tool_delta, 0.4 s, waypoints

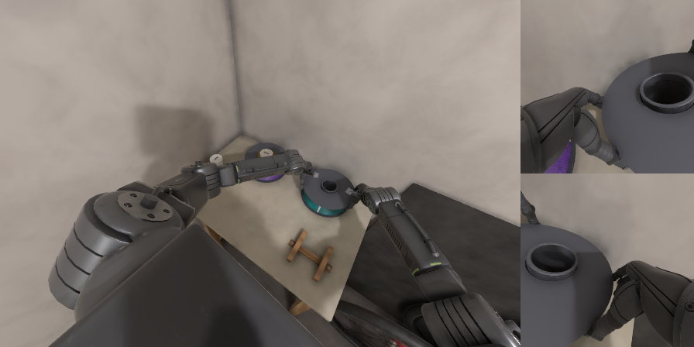R 354 618 396, -17 98 14, 53 -3 85, 53, tips 14 -7 103, 13 81 106, 5 37 63, -8 34 56, -18 33 50. L 196 619 495, 21 97 -9, -45 1 -89, 81, tips 10 10 102, 20 -91 104, 5 -89 105, -8 -34 56, -18 -33 50. Base. Camera 669, 0 76 65, 100 0 0

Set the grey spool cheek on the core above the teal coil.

R499503499500500499497t503500500i505495501r500500500l500500500 L495500498500500500492t506496501i503499499m500500500r500500500l500500500 B500500500
